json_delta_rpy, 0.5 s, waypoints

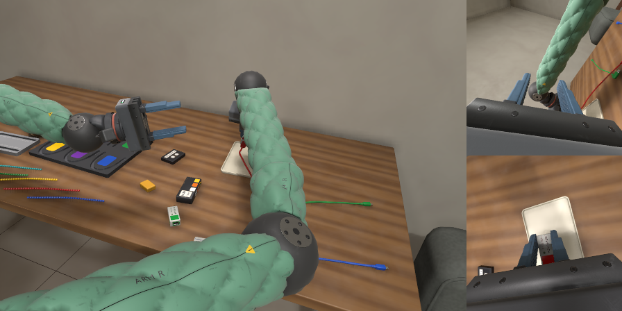R 1075 -167 89, 42 17 -89, 22 -97 -8, 24. L 765 -134 254, 55 -81 18, 7 -17 -98, 50. Camera 227 -551 564, 76 39 -51, 48 -87 5

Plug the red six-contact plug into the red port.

{"right": {"position": {"x": 14.9, "y": -1.0, "z": -44.8}, "rotation": {"roll": -3.8, "pitch": -4.2, "yaw": -2.8}, "grip": 0.00}, "left": {"position": {"x": 0.1, "y": 0.3, "z": 0.0}}}
